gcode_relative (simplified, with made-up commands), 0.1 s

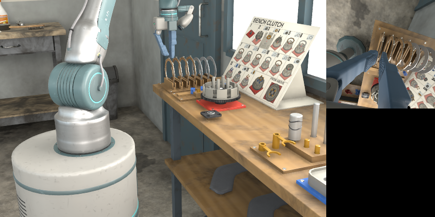R 512 332 131, 1 -1 -100, 98 -20 1, 9. Base. Camera -291 -1059 437, 46 83 -31, 87 -49 -3

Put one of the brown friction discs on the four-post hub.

G91 G1 X-0.9 Y-0.5 Z-7.3 A0.0 B0.0 C0.0 S9.4
